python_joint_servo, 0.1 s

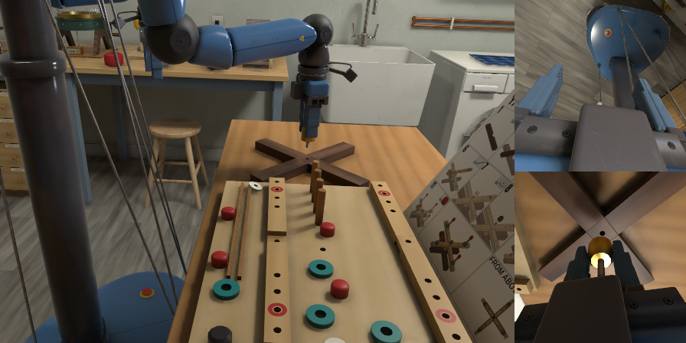R joints -5 3 94 0 -96 -166, 454 -187 101, 1 -1 -100, 17 99 0, 33. L joints -7 -46 141 0 -96 7, 165 205 176, 0 0 -100, 0 -100 0, 94. Torso joints 840. Base. Camera -48 -1035 438, 36 83 -42, 92 -39 3
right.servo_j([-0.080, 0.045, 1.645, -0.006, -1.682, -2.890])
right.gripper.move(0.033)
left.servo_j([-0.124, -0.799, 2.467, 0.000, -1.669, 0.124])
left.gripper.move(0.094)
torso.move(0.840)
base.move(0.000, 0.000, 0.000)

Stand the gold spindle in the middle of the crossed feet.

right.servo_j([-0.082, 0.051, 1.626, -0.006, -1.670, -2.886])
right.gripper.move(0.023)
left.servo_j([-0.121, -0.798, 2.467, 0.000, -1.669, 0.121])
